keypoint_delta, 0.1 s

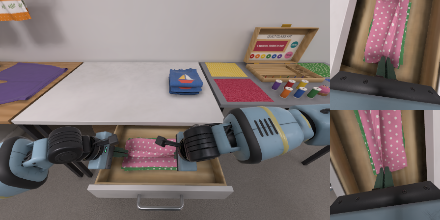R 45 444 239, -18 92 36, 0 -36 93, 2. L -159 453 252, 45 82 34, -1 39 -92, 2. Base. Head 0 42. Camera 1201, 0 67 74, 100 0 0

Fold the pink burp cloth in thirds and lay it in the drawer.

R500486507500500500500504492 L498490506504498500504502492 B500500500
